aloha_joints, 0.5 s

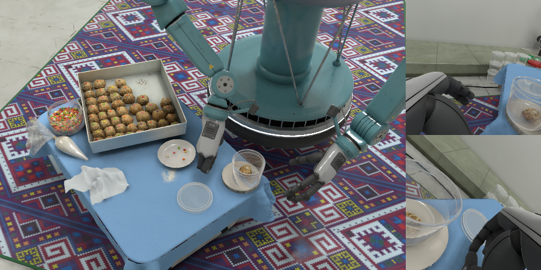R joints 40 18 -84 65 -29 -54 109, 436 -123 24, 2 -2 -100, 99 -12 3, 0, tips 18 38 106, 19 53 108, 6 44 69. L joints 31 19 -65 43 27 28 61, 420 87 38, 3 -75 -66, -100 -4 0, 92, tips 15 7 124, 21 -100 125, 4 -100 125. Torso joints 23. Camera 1102 39 851, -67 -18 -72, -28 96 2
[0.550, 0.325, -1.131, 0.747, 0.464, 0.491, 1.069, 0.96, 0.015, 0.007, 0.124, 0.021, -0.100, 0.125, 0.004, -0.100, 0.125, 0.700, 0.306, -1.461, 1.131, -0.508, -0.945, 1.896, 0.00, 0.018, 0.038, 0.106, 0.019, 0.053, 0.108, 0.006, 0.044, 0.069, 0.023]

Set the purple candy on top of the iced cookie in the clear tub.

[0.550, 0.325, -1.131, 0.747, 0.464, 0.491, 1.069, 0.96, 0.015, 0.007, 0.124, 0.021, -0.100, 0.125, 0.004, -0.100, 0.125, 0.678, 0.243, -1.462, 1.069, -0.542, -0.952, 1.917, 0.00, 0.018, 0.040, 0.105, 0.019, 0.051, 0.107, 0.006, 0.044, 0.069, 0.023]
